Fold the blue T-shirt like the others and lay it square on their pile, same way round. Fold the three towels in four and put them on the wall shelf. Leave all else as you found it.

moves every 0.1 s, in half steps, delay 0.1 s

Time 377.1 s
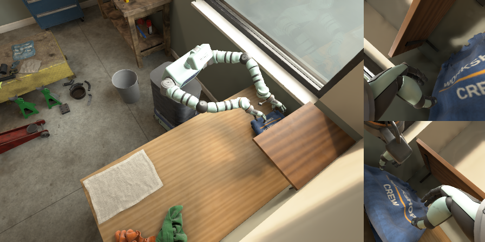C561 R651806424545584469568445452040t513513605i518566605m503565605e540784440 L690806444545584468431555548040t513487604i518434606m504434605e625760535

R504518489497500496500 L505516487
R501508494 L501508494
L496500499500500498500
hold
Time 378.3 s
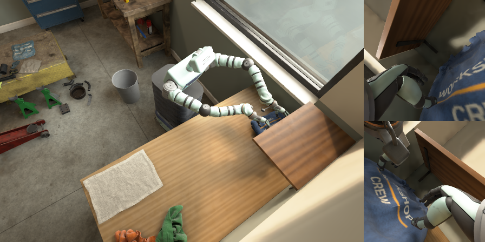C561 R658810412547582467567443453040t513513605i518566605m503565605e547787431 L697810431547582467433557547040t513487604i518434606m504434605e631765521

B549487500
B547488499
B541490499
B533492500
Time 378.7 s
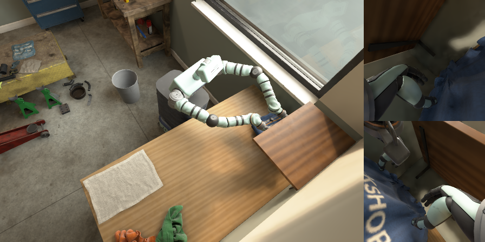C561 R669810395547582467567443453040t513513605i518566605m503565605e558786412 L708811414547582467433557547040t513487604i518434606m504434605e642764503

B524494500
B512496500
hold
hold
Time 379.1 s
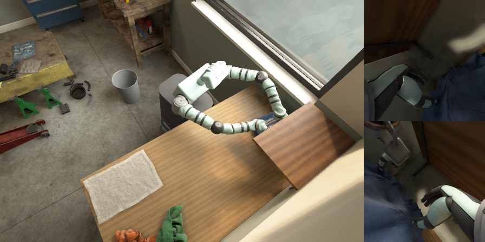C561 R676810382547582467567443453040t513513605i518566605m503565605e563786402 L715811402547582467433557547040t513487604i518434606m504434605e648764493

hold
hold
hold
R496498499
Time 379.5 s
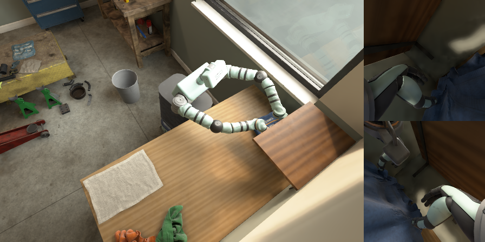C561 R675810383547582467567443453040t513513605i518566605m503565605e563786402 L714810403547582467433557547040t513487604i518434606m504434605e648764493

hold
hold
hold
hold
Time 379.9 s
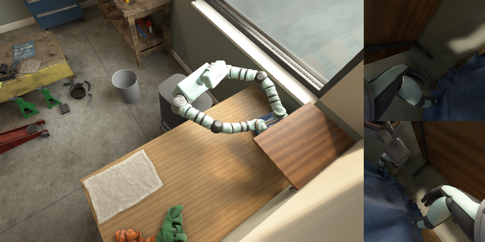C561 R675810383547582467567443453040t513513605i518566605m503565605e563786402 L714810403547582467433557547040t513487604i518434606m504434605e648764493

B504499500
B514496500
B524493500
B526493500
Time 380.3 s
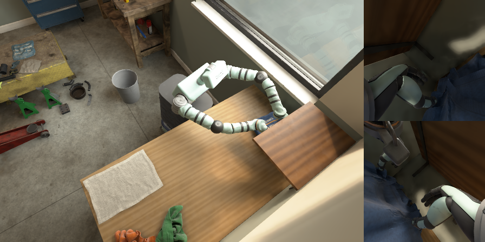C561 R676809382547582467567442453040t513513605i518566605m503565605e565786400 L715809401547582467433558547040t513487604i518434606m504434605e649764491

R499502494 B518495500
hold
hold
hold
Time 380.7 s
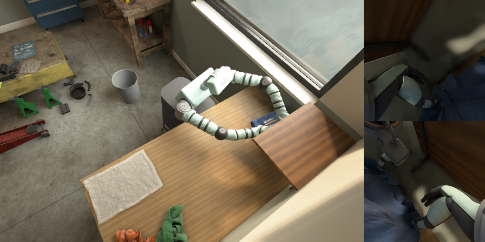C561 R681811372546582468567443453040t513513605i518566605m503565605e568786392 L720812391547582468433557548040t513487604i518434606m504434605e653764484

hold
hold
hold
hold
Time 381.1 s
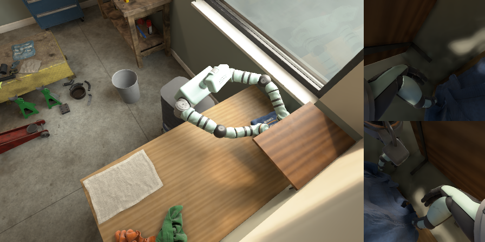C561 R680810374547582467567443453040t513513605i518566605m503565605e568787393 L719811393547582467433557547040t513487604i518434606m504434605e653765484

hold
hold
hold
R492500500 L494498509
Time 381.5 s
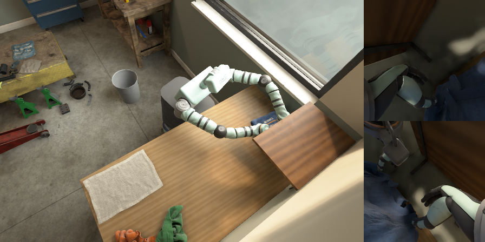C561 R680809374547582467567443453040t513513605i518566605m503565605e568786393 L719810394547582467433557547040t513487604i518434606m504434605e653764484

R487500499 L491498518
R485498499 L488496523
R486498501 L489496525
R487500499 L490498522
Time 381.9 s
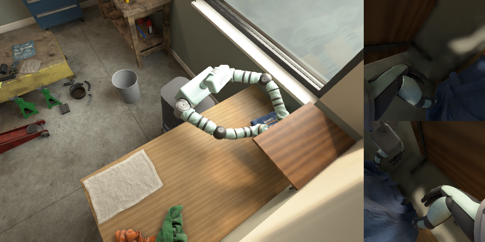C561 R679810374547582467567443453040t513513605i518566605m503565605e567787391 L718810396547582467433557547040t513487604i518434606m504434605e654763487

R487502499 L492500520
R489506498 L493504516
R494508499 L494510509
R494512499 L495514505
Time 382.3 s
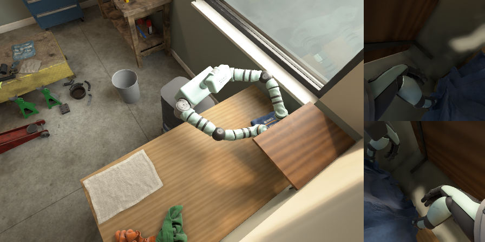C561 R677811373547582467567443453040t513513605i518566605m503565605e566788389 L717811401547582467433557547040t513487604i518434606m504434605e655761492

R494514501 L496514503
R496508501 L496510501
hold
hold
